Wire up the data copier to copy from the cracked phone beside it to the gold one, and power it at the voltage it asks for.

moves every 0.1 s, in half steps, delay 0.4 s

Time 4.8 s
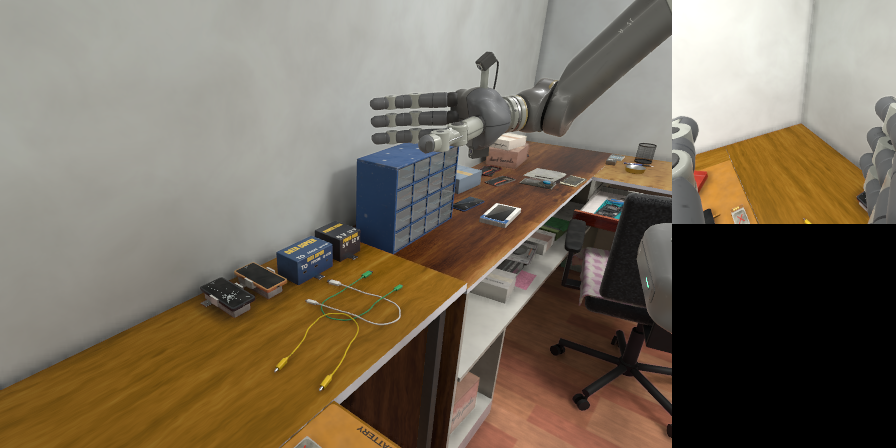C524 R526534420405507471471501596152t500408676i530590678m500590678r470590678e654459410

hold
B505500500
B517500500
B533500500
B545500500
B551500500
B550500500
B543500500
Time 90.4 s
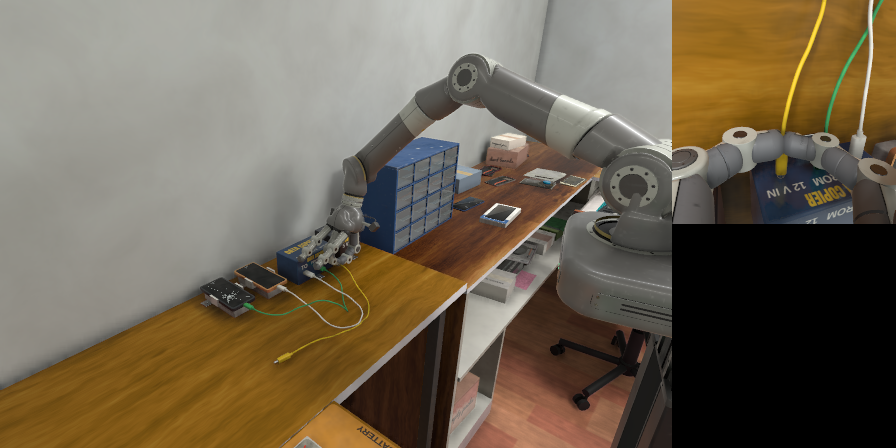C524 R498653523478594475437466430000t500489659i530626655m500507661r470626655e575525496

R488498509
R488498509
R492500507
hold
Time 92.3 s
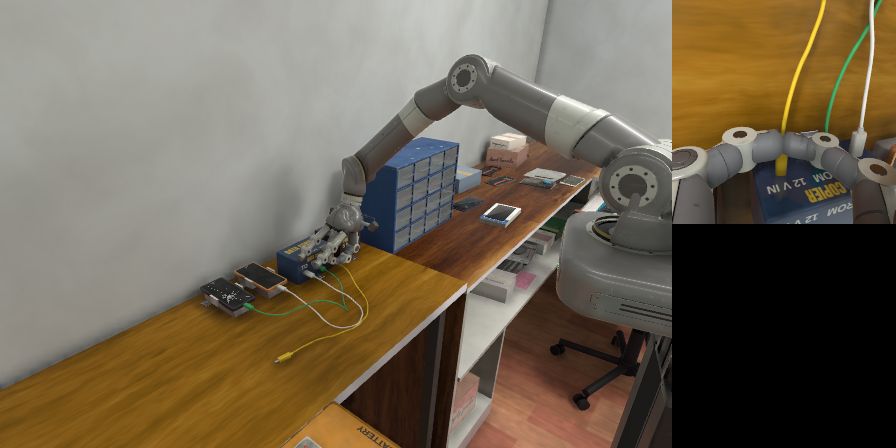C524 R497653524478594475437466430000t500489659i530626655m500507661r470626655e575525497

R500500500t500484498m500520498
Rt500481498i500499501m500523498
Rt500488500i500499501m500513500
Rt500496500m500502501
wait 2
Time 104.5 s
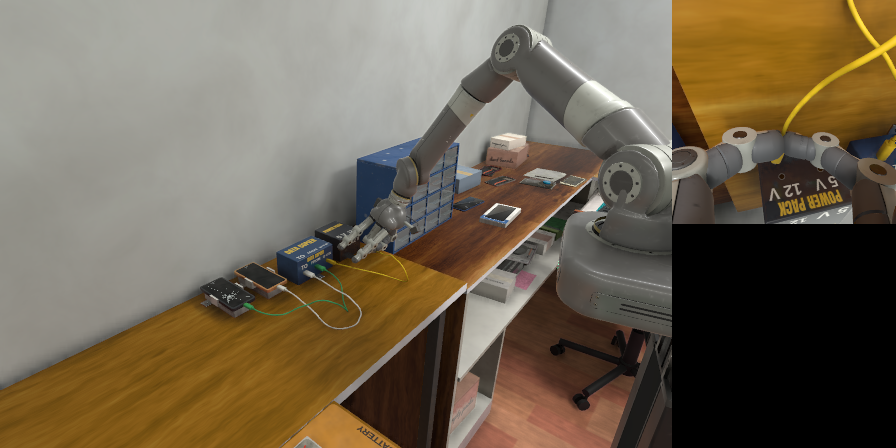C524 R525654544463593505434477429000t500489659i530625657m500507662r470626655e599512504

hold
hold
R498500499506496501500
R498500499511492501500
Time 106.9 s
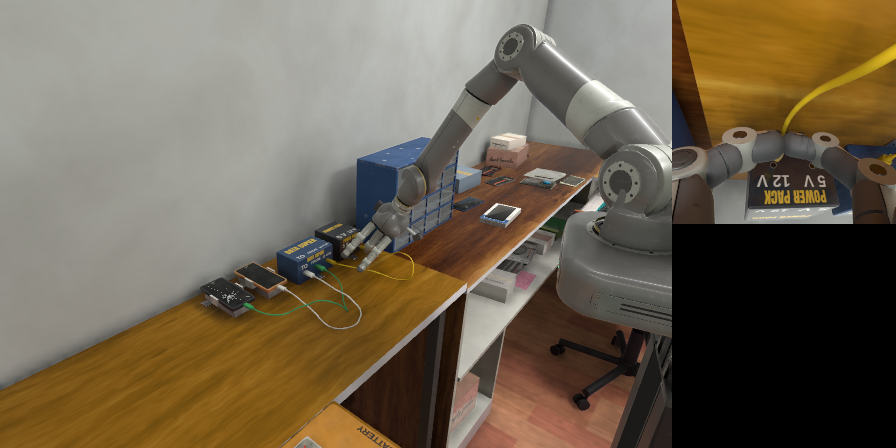C524 R523654545454587519449492415000t500489659i530625656m500507662r470626655e603512505

hold
hold
R497498505
R493496512
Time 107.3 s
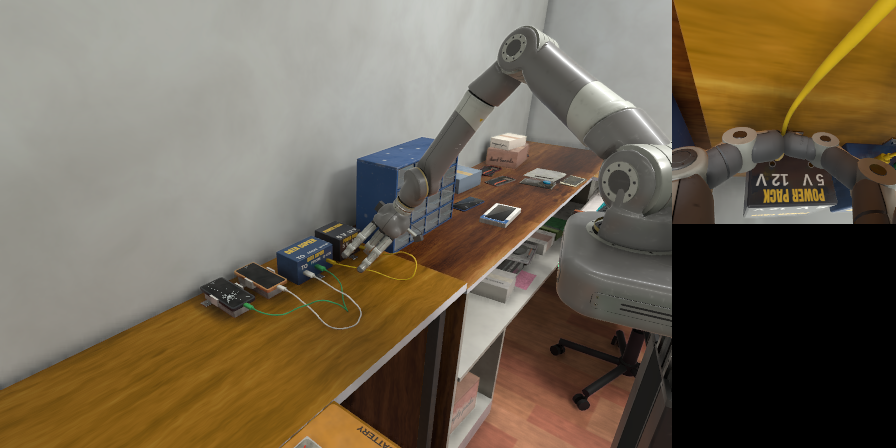C524 R523654545453586519449491415000t500489659i530625656m500507662r470626655e604512506

R492496511
R494498506
R495500504
R495500504
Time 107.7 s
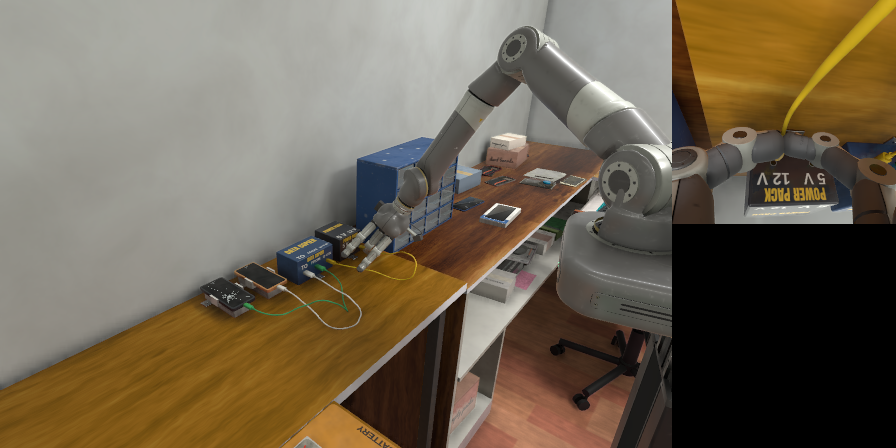C524 R523654547453586519449491415000t500489659i530625656m500507662r470626655e604513506

R495500504
R494500503
hold
hold
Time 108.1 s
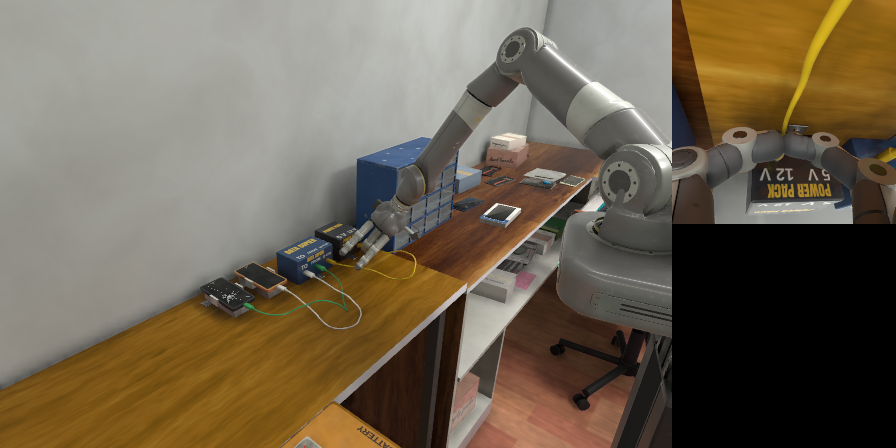C524 R522654548453586519449491415000t500489659i530625656m500507662r470626655e603513506

hold
R496500500
R494502499
R491502500
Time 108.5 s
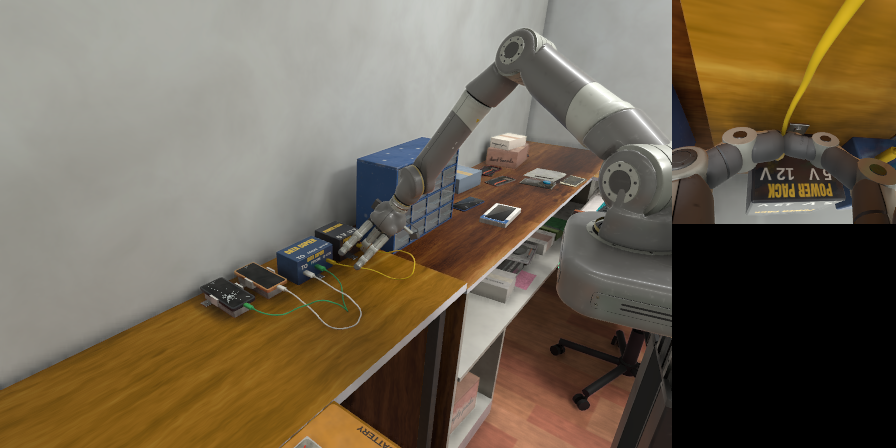C524 R521654548453586519449491415000t500489659i530626656m500507662r470626655e603514506

R491500504
R493500505
R492498507
R490498506
R489500508
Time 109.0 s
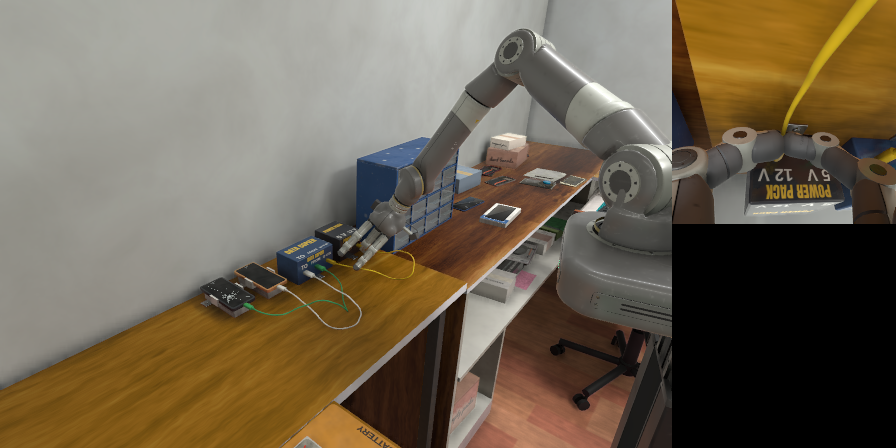C524 R520654548453586519449491415000t500489659i530626656m500507662r470626655e602514506

R488500509
R489500508
R492498507
R491498509
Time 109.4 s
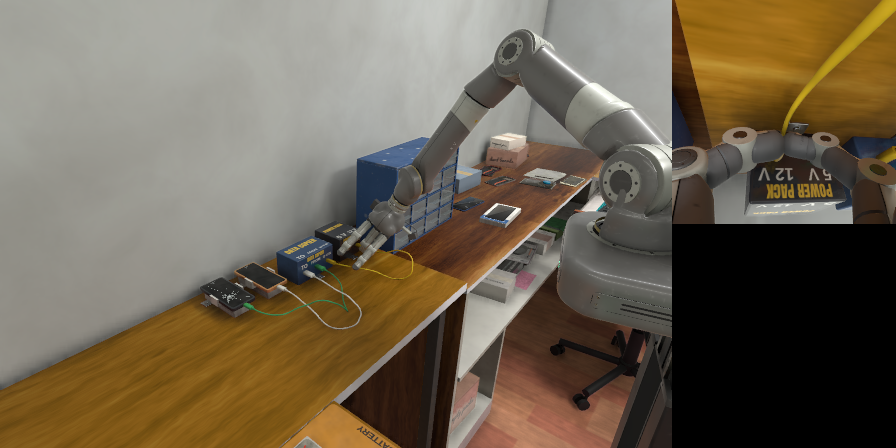C524 R520654549453586519449491415000t500489659i530626656m500507662r470626655e602514506

R491498509
hold
hold
R494498506
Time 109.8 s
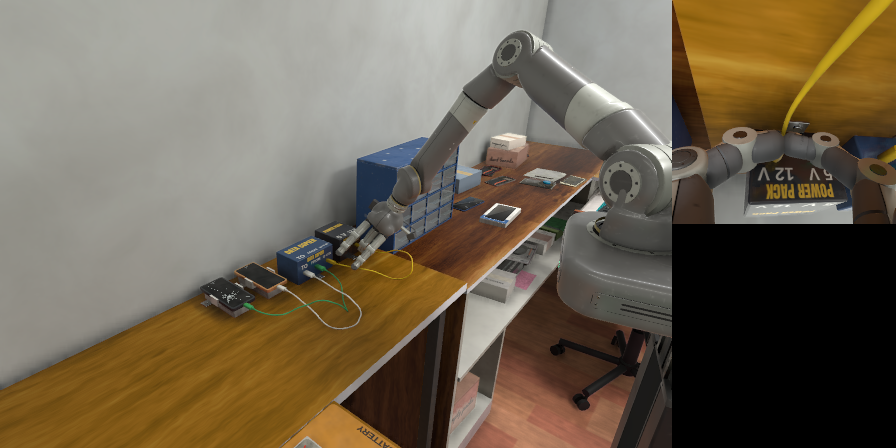C524 R519654549453586519449491415000t500489659i530626656m500507661r470626655e601515506

R499496502
R503496499
R504496497
R504498497
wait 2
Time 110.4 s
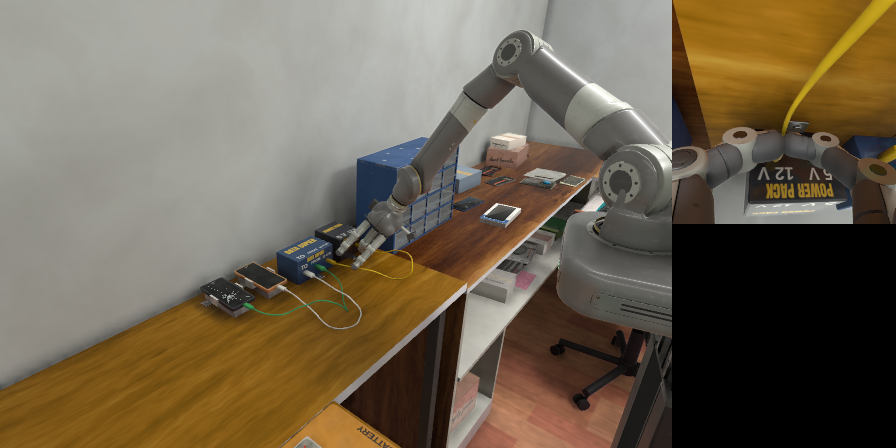C524 R519654549453586519449491415000t500489659i530626656m500507662r470626655e602514506

Rt500499499i500499500m500494494r500499502
R500500500t500489500m500513498
Rt500482500i500501499m500521497
Rt500483500i500502498m500521499
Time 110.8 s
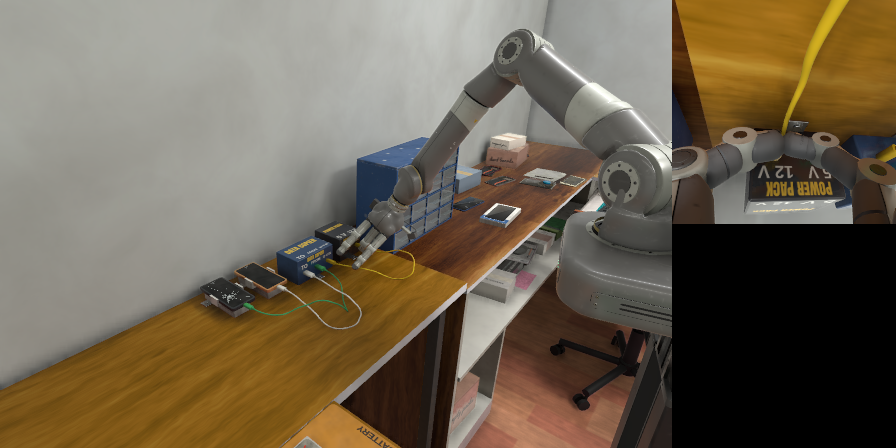C524 R520653549453586519449491415000t500489659i530626656m500507662r470626655e602514506

Rt500492499m500510500
Rt500499499i500504496m500501501
Rm500497501
hold
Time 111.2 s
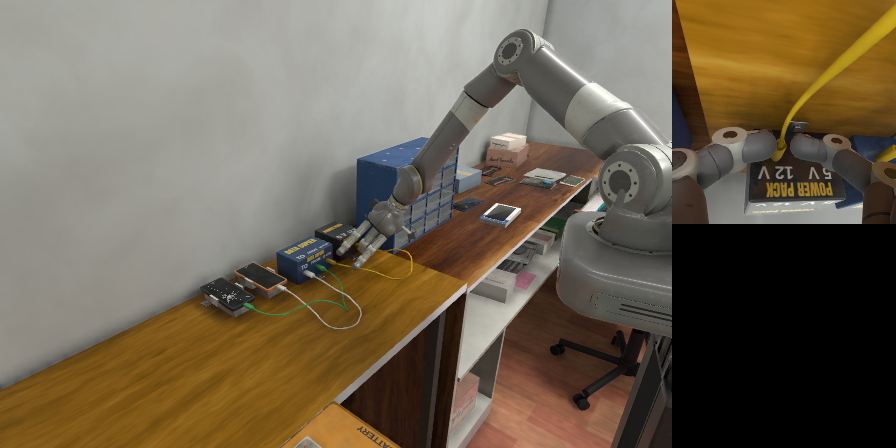C524 R520654549453586519449491415018t500478659i530622660m500520659r470625657e602514506

R502490496t500492501m500507501
R506472494t500487505i500503497m500517509
R516456488t500484511m500518512
R525446479502504501500t500488510
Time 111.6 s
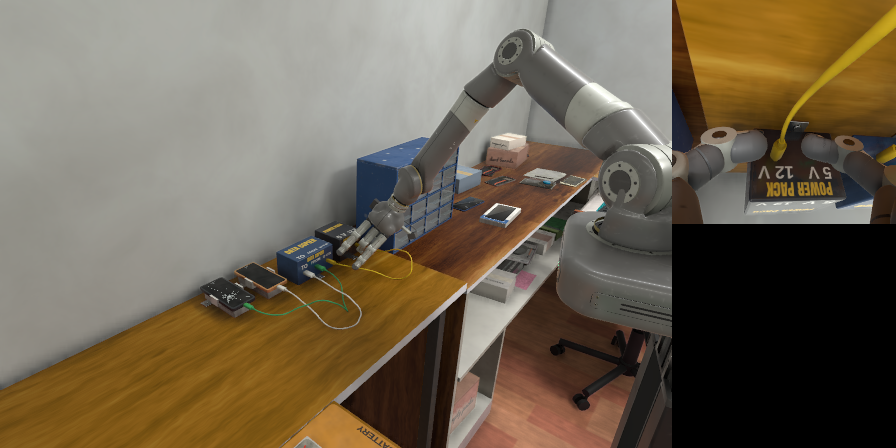C524 R520654549453586519449491415027t500474658i530622660m500524660r470625657e602514506

R525444462504508502500
R521446441503510504500t500496503i500503497
R508454427503512504500
R496460420503512504500
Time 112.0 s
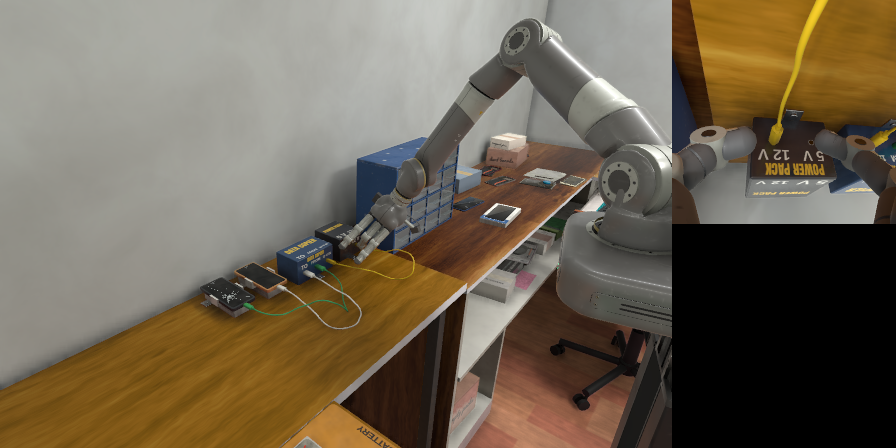C524 R522647547453586520448491415056t500461665i530621660m500540670r470625657e604509504

R487466423503512504500t500501499i500503497e472452442
R490472431503510504500
R494476440501508503500t500500499i500503497
R493478451502506501500t500499500i500503497
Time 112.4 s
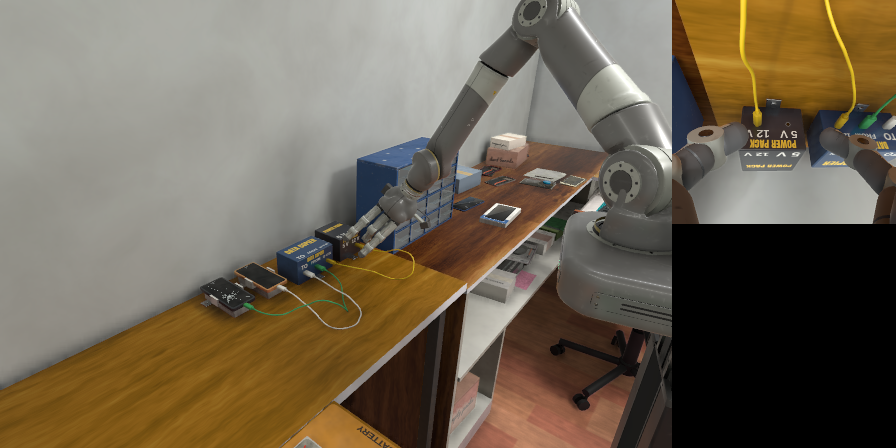C524 R525635533452584526442492419064t500455670i530620661m500543672r470625657e605494493

R492482459502504501500i500503497
R495488468502504501500i500503497
R499492481
R498496492
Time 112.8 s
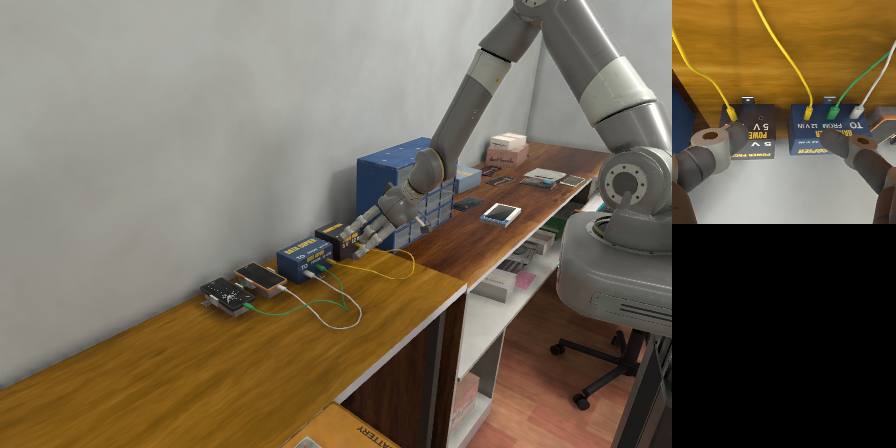C524 R524629519452582531436491424064t500456669i530618663m500543672r470625657e600485482

hold
Ri500506495
hold
hold
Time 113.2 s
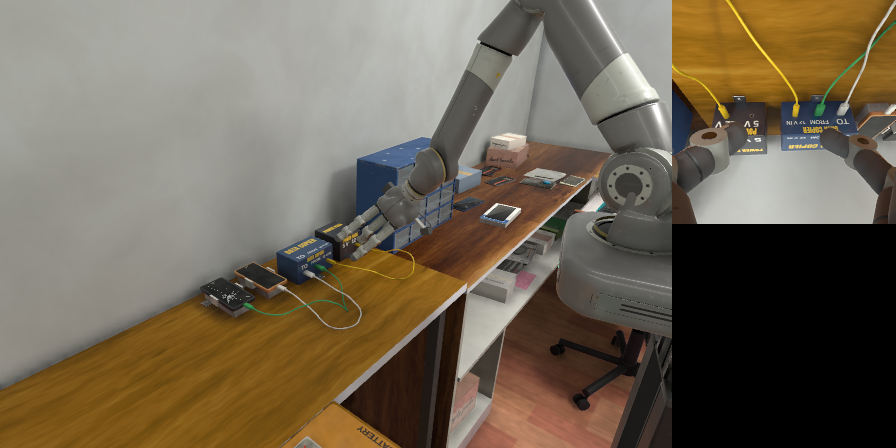C524 R523626513453582533434492425064t500455670i530616665m500543672r470625657e597481475

Ri500505496
Ri500505496
Ri500505496
Ri500504496
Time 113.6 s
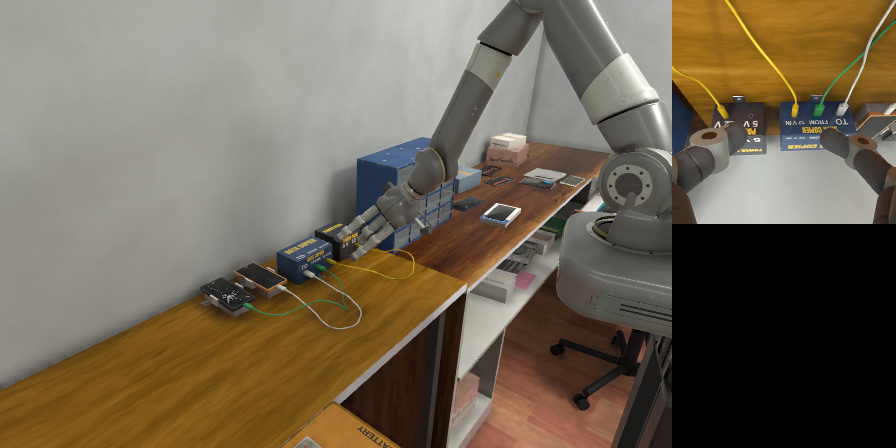C524 R522626513453582533434492425065t500455670i530618663m500543672r470625657e596481475

Ri500503497
hold
hold
hold
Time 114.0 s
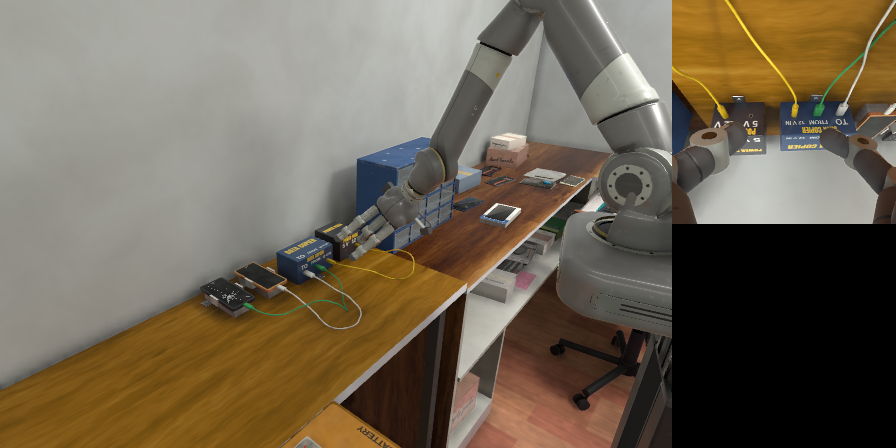C524 R522626513453582533434492425065t500455670i530622659m500543672r470625657e596481475

hold
hold
hold
hold
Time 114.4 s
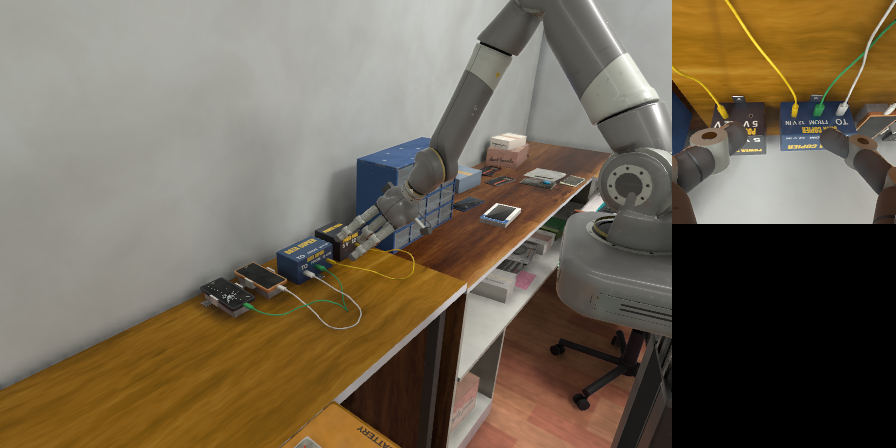C524 R522626513453582533434492425065t500455670i530624657m500543672r470625657e596481475

hold
hold
hold
hold
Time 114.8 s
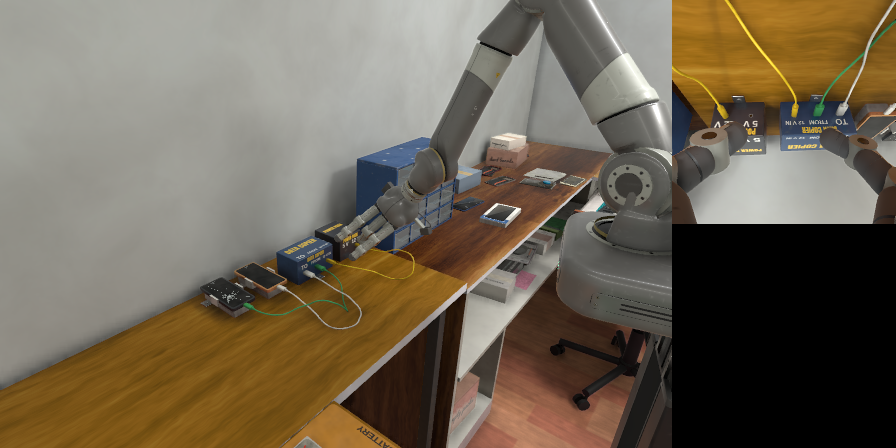C524 R522626513453582533434492425065t500455670i530624657m500543672r470625657e596481475

done
